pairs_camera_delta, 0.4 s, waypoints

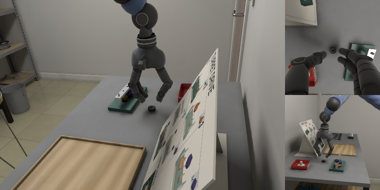R 30 2 823, 9 88 47, -94 -8 33, 34, tips 0 -29 176, 15 28 178, -15 27 178. Base. Camera 1282, -8 -87 -48

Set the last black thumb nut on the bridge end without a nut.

position x=+4 y=+28 z=+16 rotation rx=+0.1 ry=+0.0 rz=+0.0 grip=-1 thumb thumb_x=+0 thumb_y=+0 thumb_z=+0 index index_x=+0 index_y=+0 index_z=+0 middle middle_x=+0 middle_y=+0 middle_z=+0 | base forward=+0 left=+0 turn_left=+0.0
